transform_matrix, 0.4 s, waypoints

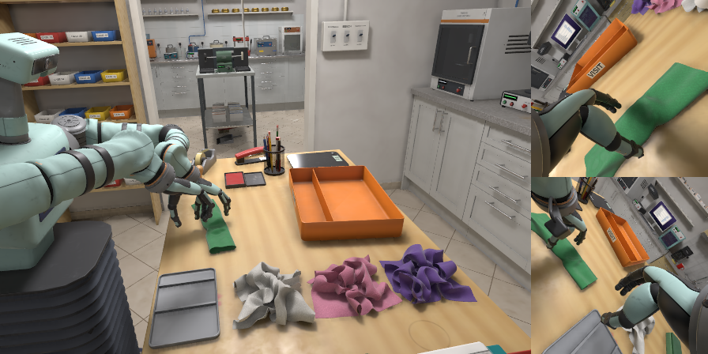R 468 -192 1052, 0 0 -100, 94 34 0, 44, tips 13 11 104, 18 68 106, 3 68 105. L 502 3 948, -4 -1 -100, -98 -19 4, 71, tips 13 2 105, 18 -81 106, 4 -82 105. Base. Camera 555 -868 1448, 11 90 -41, 99 -13 -3
right matrix: -0.340 0.940 0.000 0.468 0.940 0.340 0.002 -0.192 0.002 0.001 -1.000 1.052; gripper: 0.044; thumb: 0.013 0.011 0.104; index: 0.018 0.068 0.106; middle: 0.003 0.068 0.105
left matrix: 0.188 -0.981 -0.038 0.502 -0.982 -0.188 -0.006 0.003 -0.001 0.038 -0.999 0.948; gripper: 0.071; thumb: 0.013 0.002 0.105; index: 0.018 -0.081 0.106; middle: 0.004 -0.082 0.105
base: 0.000 0.000 0.000

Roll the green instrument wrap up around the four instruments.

right matrix: -0.340 0.940 0.000 0.468 0.940 0.340 0.002 -0.192 0.002 0.001 -1.000 1.051; middle: 0.004 0.068 0.106
left matrix: 0.190 -0.981 -0.035 0.502 -0.982 -0.190 -0.001 0.002 -0.005 0.034 -0.999 0.927; gripper: 0.072; thumb: 0.013 0.003 0.105; index: 0.018 -0.082 0.105
